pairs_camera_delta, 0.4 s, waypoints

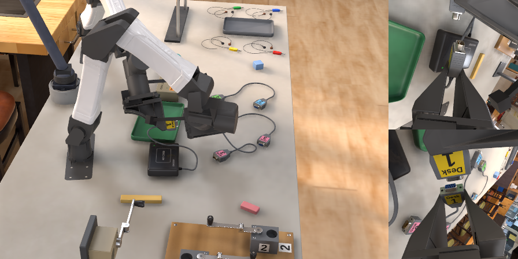R -4 -11 1565, 17 8 98, -15 -98 11, 31. L -82 -9 1553, 21 98 -7, 13 -10 -99, 14. Camera 1778, 2 -81 -59

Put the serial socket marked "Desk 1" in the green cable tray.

R: position x=-7 y=-6 z=-1 rotation rx=+1.7 ry=+0.4 rz=+0.3 grip=-10 | L: position x=-1 y=+0 z=+1 rotation rx=-0.2 ry=-0.1 rz=+0.0 grip=-5
